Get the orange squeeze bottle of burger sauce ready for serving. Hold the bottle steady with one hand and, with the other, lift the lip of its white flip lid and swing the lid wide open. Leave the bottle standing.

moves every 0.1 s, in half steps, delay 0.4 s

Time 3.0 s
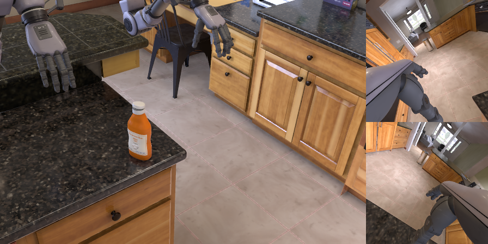C536 R427635484500600500560500420096t515488623i526605624m505606625r484606622l460602603e360643528 L529649560500599488428509569096t515512623i526395624m505394625r484394622l460398603e466654626

hold
Rt507504501i500503499m500501500
Rt537527501i501509496m500509499r500504499
Rt558557487i503525486m500522495r499514495l499505497
Rt551582467i504532477m500539482r497528485l498510493
Rt512589453i503529477m500536479r497531480l496517486
Rt487563463i502518482l496517484
Ri501505495m500508493r499509492l498508493
Rt489509496i500501499m500499501r500503497l499502497
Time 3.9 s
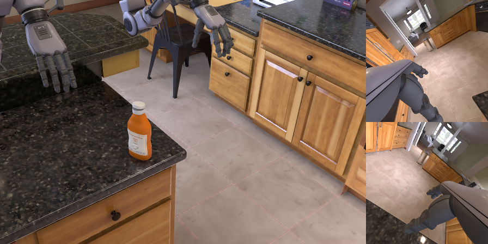C536 R427635484500600500560500420089t550510624i527614621m505616624r483611620l460603603e360643528 L529649560500599488428509569096t515512623i526395624m505394625r484394622l460398603e466654626

Rt493498506i499492508m500468519r501489509l501498502
Rt490490513i498481515m500414513r506441520l506474516
Rt482484516i497474518m500394471r509402493l514432509
Rt477484512i498482511m500424442r507411452l516419474
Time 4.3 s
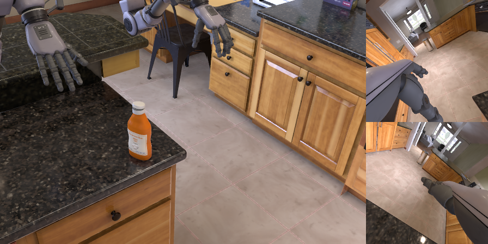C536 R427635484500600500560500420032t562600577i530641600m505652604r480641601l456620588e360643528 L529649560500599488428509569096t515512623i526395624m505394625r484394622l460398603e466654626

Rt483488506i499489505m500471451r503453439l511444451
Rt489495500i499493503
Rt497495501m500500493
Rt498497501m500501495r500501496l500501495
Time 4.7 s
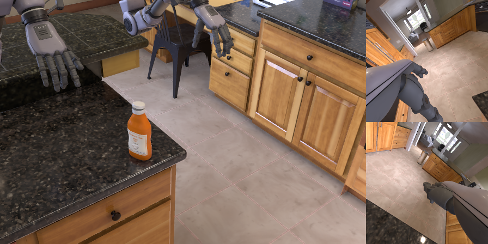C536 R427635484500600500560500420000t552592588i528624615m505569618r486584620l462592604e360643528 L529649560500599488428509569096t515512623i526395624m505394625r484394622l460398603e466654626

B500503497
Rt499499500 B502511490
B504522480
B506534470
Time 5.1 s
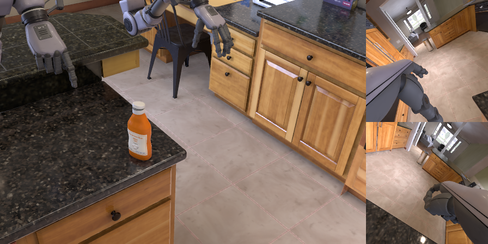C536 R427635484500600500560500420000t534580593i527611621m505540568r489537560l473536556e360643528 L529649560500599488428509569096t515512623i526395624m505394625r484394622l460398603e466654626

B507544461
B509552453
B510559447
B512564442
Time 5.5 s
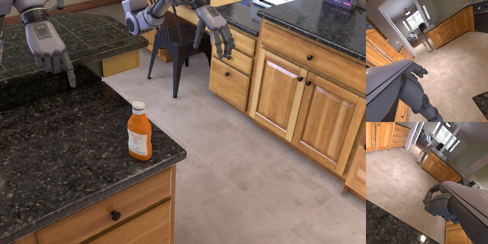C536 R427635485500600500558500418000t533578594i526610621m505541564r489538558l473536554e361643531 L531650558500599488430509571096t515512623i526395624m505394625r484394622l460398603e470654626

B513565440
B513567438
B512565441
B512562443
